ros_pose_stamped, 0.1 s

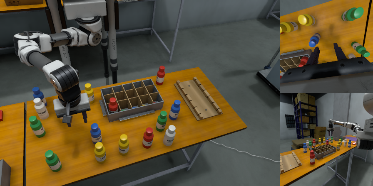R 769 -153 170, -1 1 -100, -1 -100 -1, 48. Base. Camera 1255 -124 824, -62 28 -73, 34 94 6
pose: {position: {x: 0.7693, y: -0.1531, z: 0.1698}, orientation: {x: -1.000, y: 0.004, z: 0.003, w: 0.004}}
gripper: {position: 0.0480}
base: {forward: 0.0000, left: 0.0000, turn_left: 0.000}

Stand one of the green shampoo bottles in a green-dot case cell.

pose: {position: {x: 0.7979, y: -0.1984, z: 0.1710}, orientation: {x: -1.000, y: 0.004, z: 0.001, w: 0.001}}
